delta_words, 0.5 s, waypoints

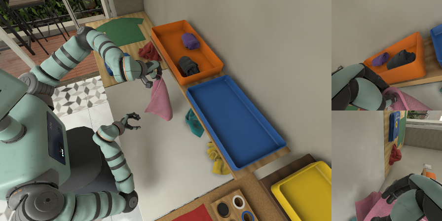R -135 721 348, 75 64 15, -20 0 98, 35, tips 13 15 104, 18 63 105, 3 63 105. L -25 503 462, 27 95 13, -46 25 -85, 0, tips 14 -36 103, 15 -49 106, 4 -43 103. Base. Camera 1696, 1 86 51, 100 -1 0

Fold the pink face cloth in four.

R right 0 open 1t500500500i500500500m500500500 L right 0t501483492i502515494m500503499 B500500500
